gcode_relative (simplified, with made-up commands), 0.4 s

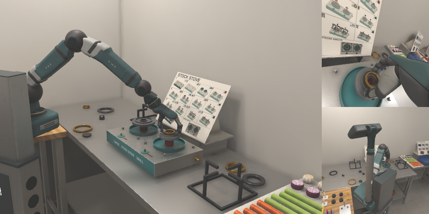R 298 -615 153, 15 2 -99, 14 -99 0, 61, tips 15 10 124, 24 83 125, 7 88 126. Base. Camera -994 -1213 695, 86 43 -29, 45 -89 1

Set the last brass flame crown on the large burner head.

G91 G1 X0.0 Y-0.1 Z9.8 A0.0 B0.0 C0.0 S61.4
M100 (thumb) 0.1 -1.3 0.0
M100 (index) 0.0 2.8 0.0
M100 (middle) 0.0 0.6 -0.4
